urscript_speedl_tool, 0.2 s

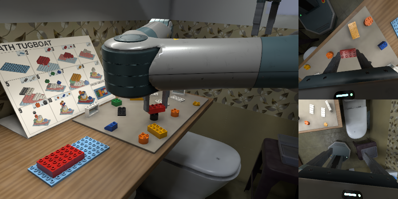R 471 63 956, 0 100 0, 73 0 68, 128. L 39 319 726, 1 100 0, -89 1 -45, 62. Camera 385, 2 38 93, 100 -5 0

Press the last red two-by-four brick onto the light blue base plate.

speedl(in_tool([0.000, 0.000, 0.000, 0.00, 0.00, 0.00]), a=5) # right
rq_move(0) # right
speedl(in_tool([0.085, 0.208, 0.002, 0.04, -0.02, 0.81]), a=5) # left
rq_move(150) # left
